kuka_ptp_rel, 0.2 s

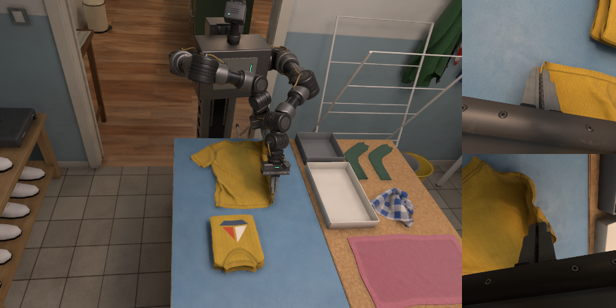R joints 116 1 -107 107 -51 12 30, 442 69 948, 5 29 -96, 17 94 29, 2. L joints 104 -4 -120 62 -55 1 -29, 718 13 895, 47 -6 -88, -17 -99 -2, 3. Torso joints 650. Base. Camera 1455 -510 1889, -67 28 -68, 29 95 11

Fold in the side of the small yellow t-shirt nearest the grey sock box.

R: PTP_REL {A1 -0.10, A2 3.58, A3 0.28, A4 4.04, A5 0.39, A6 -1.75, A7 0.12}
R: GRIP(0.0)
L: PTP_REL {A1 -0.12, A2 -1.50, A3 -0.02, A4 -0.91, A5 -0.64, A6 -0.51, A7 0.78}
L: GRIP(0.0)
